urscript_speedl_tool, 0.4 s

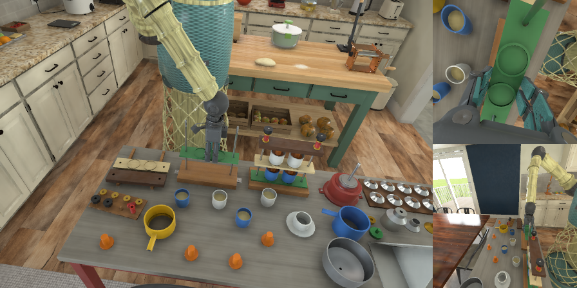R 32 689 734, 1 100 1, 11 -1 99, 57. Camera 1674, 5 66 75, 100 -7 0

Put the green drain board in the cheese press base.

speedl(in_tool([0.000, 0.001, 0.175, 0.00, 0.00, 0.00]), a=5)
rq_move(144)
